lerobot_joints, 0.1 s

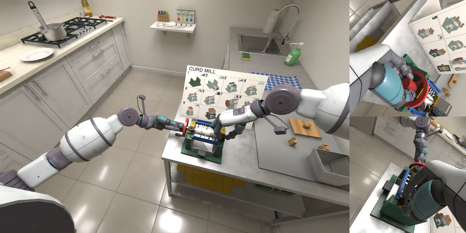R joints 97 63 -106 124 98 -42 -29, 479 -143 1034, -1 0 -100, 15 99 0, 14, tips 21 42 153, 34 76 154, 9 78 154. L joints 24 48 -35 114 87 -50 97, 528 51 994, -11 -99 -1, -50 5 86, 22, tips 21 -38 153, 34 -81 154, 8 -80 154. Torso joints 567. Base. Camera 106 12 1545, 66 11 -75, 16 -99 0
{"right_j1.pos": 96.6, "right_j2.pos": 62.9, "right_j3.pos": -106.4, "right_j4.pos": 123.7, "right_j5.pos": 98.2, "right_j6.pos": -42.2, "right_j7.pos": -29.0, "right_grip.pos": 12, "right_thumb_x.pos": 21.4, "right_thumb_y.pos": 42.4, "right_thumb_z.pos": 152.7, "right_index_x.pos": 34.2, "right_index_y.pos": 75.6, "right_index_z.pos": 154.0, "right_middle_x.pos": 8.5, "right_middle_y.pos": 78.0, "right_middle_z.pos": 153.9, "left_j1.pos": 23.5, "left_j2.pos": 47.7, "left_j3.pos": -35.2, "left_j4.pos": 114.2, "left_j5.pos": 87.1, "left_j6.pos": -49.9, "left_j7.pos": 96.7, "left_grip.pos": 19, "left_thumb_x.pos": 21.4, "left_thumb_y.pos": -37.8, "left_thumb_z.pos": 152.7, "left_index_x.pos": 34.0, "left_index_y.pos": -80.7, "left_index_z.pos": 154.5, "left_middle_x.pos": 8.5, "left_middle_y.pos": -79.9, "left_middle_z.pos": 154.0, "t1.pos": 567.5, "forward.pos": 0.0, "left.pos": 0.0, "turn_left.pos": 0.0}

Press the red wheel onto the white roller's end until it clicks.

{"right_j1.pos": 96.6, "right_j2.pos": 62.8, "right_j3.pos": -106.4, "right_j4.pos": 123.7, "right_j5.pos": 98.1, "right_j6.pos": -42.3, "right_j7.pos": -28.8, "right_grip.pos": 13, "right_thumb_x.pos": 21.4, "right_thumb_y.pos": 41.8, "right_thumb_z.pos": 152.6, "right_index_x.pos": 34.2, "right_index_y.pos": 76.4, "right_index_z.pos": 154.0, "right_middle_x.pos": 8.5, "right_middle_y.pos": 79.0, "right_middle_z.pos": 153.9, "left_j1.pos": 23.4, "left_j2.pos": 47.9, "left_j3.pos": -35.0, "left_j4.pos": 114.0, "left_j5.pos": 87.7, "left_j6.pos": -50.0, "left_j7.pos": 96.2, "left_grip.pos": 19, "left_thumb_x.pos": 21.5, "left_thumb_y.pos": -37.4, "left_thumb_z.pos": 152.4, "left_index_x.pos": 34.0, "left_index_y.pos": -81.7, "left_index_z.pos": 154.5, "left_middle_x.pos": 8.5, "left_middle_y.pos": -80.9, "left_middle_z.pos": 154.0, "t1.pos": 567.5, "forward.pos": 0.0, "left.pos": -0.3, "turn_left.pos": 0.0}
